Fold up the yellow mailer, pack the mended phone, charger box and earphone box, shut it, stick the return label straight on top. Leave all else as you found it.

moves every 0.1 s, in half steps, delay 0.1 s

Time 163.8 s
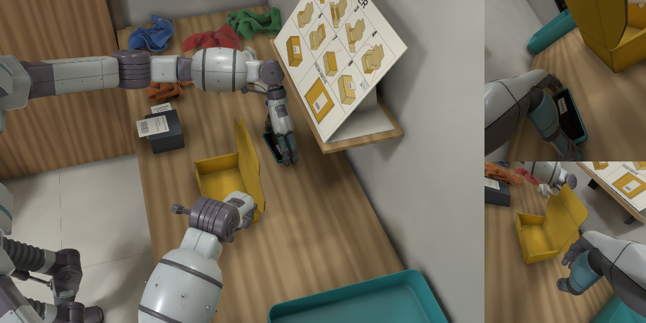C551 R496763413500600500549500587034t521531654i530585654m506585654e439738290 L530804518501600498462502592119t521527643i530356645m505355646e413742544

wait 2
L500502500t500499501i500502501m500502501
Lt500496503i500505503m500505503
Li500505503m500505503
Lt500495503i500504503m500505504
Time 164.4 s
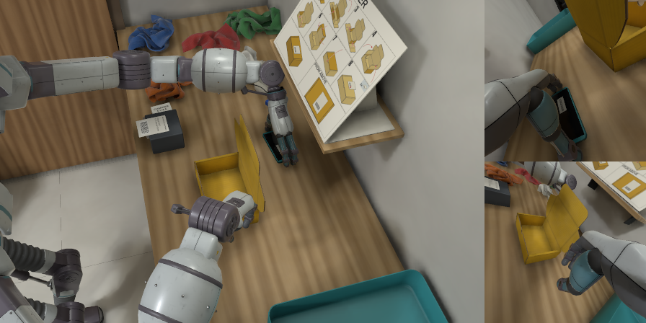C551 R496763413500600500549500587034t521531654i530585654m506585654e439738290 L530804518501600498462502592119t521528644i530358646m505356647e413742544

Li500504502m500506503
Li500504503m500507504
Lt500496502i500504503m500507504
Li500504503m500508504
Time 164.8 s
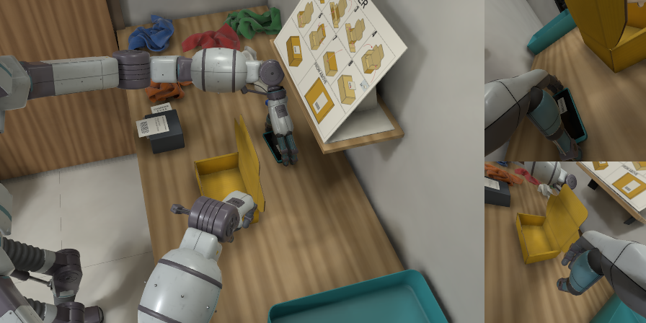C551 R496763413500600500549500587034t521531654i530585654m506585654e439738289 L530804518501600498462502593119t521525646i530363649m505359650e413742544

L499506502t500495502i500507503m500509503
Lt500500499i500507503m500510503
Li500502501m501510503
L499506502
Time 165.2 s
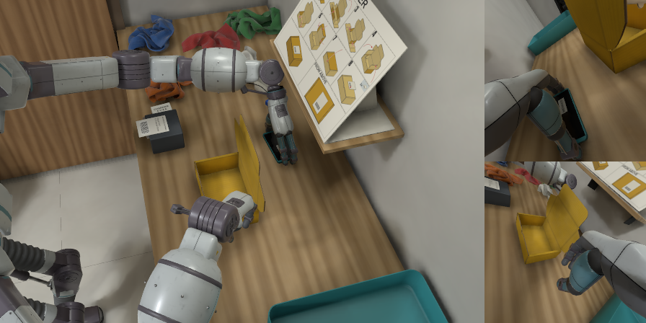C551 R496763413500600500549500587034t521531654i530585654m506585654e439738289 L530803518502600497462503593119t521524646i530368653m505362652e413742544

L499506504
Lm500508502
L499506504
Lm500508501
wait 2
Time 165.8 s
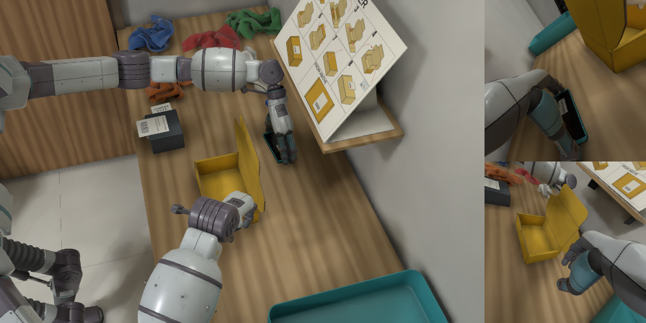C551 R496763413500600500549500587034t521531654i530585654m506585654e439738290 L530803518502600497462504593119t521524645i530368653m506367653e413742544

Lm500505501
L498504501
hold
L499506504
Li500502501m500499500
Lt500494503i500505502m500502501
L499504502t500489504i500509503m500504501
